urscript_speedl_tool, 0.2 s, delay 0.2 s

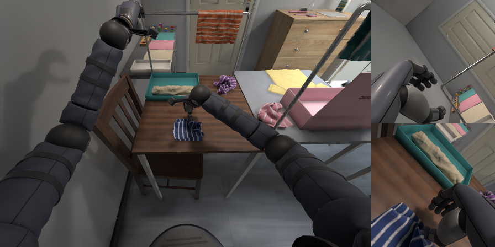R 13 502 520, -1 100 4, -22 -4 97, 33, tips 15 23 124, 21 71 125, 4 71 125, -13 72 122, -28 73 110. L -171 160 668, 4 56 83, -3 83 -56, 45, tips 15 -17 124, 21 -77 125, 4 -77 125, -12 -78 122, -28 -79 109. Base. Head -4 48. Camera 1345, 0 74 67, 100 0 0

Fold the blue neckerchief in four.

speedl(in_tool([0.000, 0.000, 0.000, 0.00, 0.00, 0.00]), a=5) # right
rq_move(165) # right
set_thumb([0.000, 0.000, 0.000]) # right
set_index([0.000, 0.000, 0.000]) # right
set_middle([0.000, 0.000, 0.000]) # right
set_ring([0.000, 0.000, 0.000]) # right
set_little([0.000, 0.000, 0.000]) # right
speedl(in_tool([0.000, 0.000, 0.000, 0.00, 0.00, 0.00]), a=5) # left
rq_move(136) # left
set_thumb([0.000, 0.000, 0.000]) # left
set_index([0.000, 0.000, 0.000]) # left
set_middle([0.000, 0.000, 0.000]) # left
set_ring([0.000, 0.000, 0.000]) # left
set_little([0.000, 0.000, 0.000]) # left
set_base([0.000, 0.000, 0.00])
set_head([0.00, 0.00])
